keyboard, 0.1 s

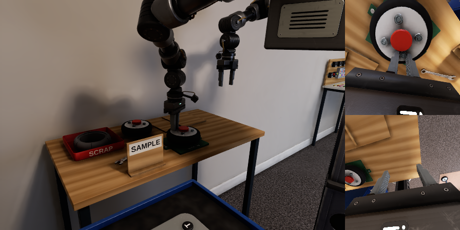R 280 188 1141, 0 100 0, 80 0 60, 70. L 13 341 899, 0 100 0, -47 0 -88, 19. Base. Camera 1255, 0 30 95, 100 -1 0

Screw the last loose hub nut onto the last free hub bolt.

L> s1 q12 z9
